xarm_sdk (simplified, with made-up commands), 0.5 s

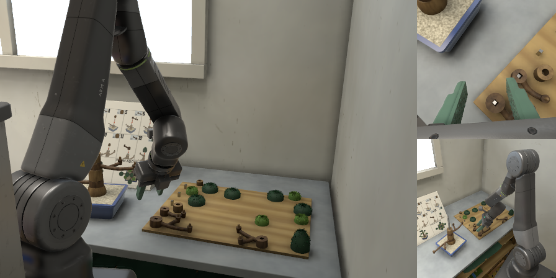R 443 -99 104, 45 33 -83, 58 -81 -1, 48. Base. Camera -518 -308 555, 95 5 -29, 6 -100 2
arm.set_servo_cartesian([442.6, -99.0, 104.3, -179.6, -33.6, 35.4])
arm.set_gripper_position(374)
base.move(0.0, 0.0, 0.0)

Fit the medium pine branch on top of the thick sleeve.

arm.set_servo_cartesian([434.6, -117.2, 89.5, -179.7, -32.6, 34.4])
base.move(-0.2, 0.0, 0.0)
